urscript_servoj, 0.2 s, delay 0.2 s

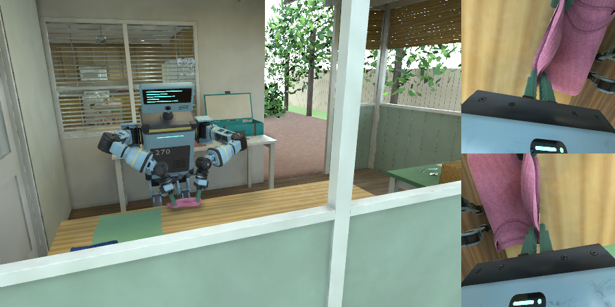R joints 125 23 -121 97 -88 45 160, 524 -56 843, 14 26 -96, 99 3 16, 8. L joints 111 30 -101 98 80 -60 -20, 530 74 846, 16 -25 -95, -99 -1 -16, 7. Torso joints 414. Base. Camera 2095 -261 1547, -91 31 -26, 33 94 -2
servoj([2.1845, 0.3987, -2.1101, 1.7013, -1.5408, 0.7876, 2.7989]) # right
rq_move(237) # right
servoj([1.9412, 0.5301, -1.7701, 1.7152, 1.3983, -1.0456, -0.3501]) # left
rq_move(238) # left
set_torso([0.414])
set_base([0.000, 0.000, 0.0000])

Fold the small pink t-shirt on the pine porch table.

servoj([2.1673, 0.3914, -2.1017, 1.6525, -1.5343, 0.7818, 2.7723]) # right
servoj([1.9317, 0.5177, -1.7633, 1.6679, 1.3982, -1.0345, -0.3851]) # left
